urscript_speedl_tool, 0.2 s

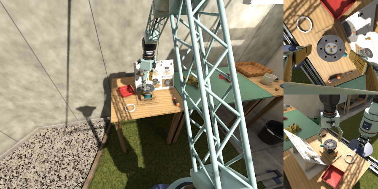R 50 593 796, 0 100 0, 41 0 91, 144. Base. Camera 778, 0 67 74, 100 0 0

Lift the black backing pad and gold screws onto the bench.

speedl(in_tool([0.001, 0.002, 0.029, 0.00, 0.00, 0.00]), a=5)
rq_move(53)
set_base([0.000, 0.000, 0.00])
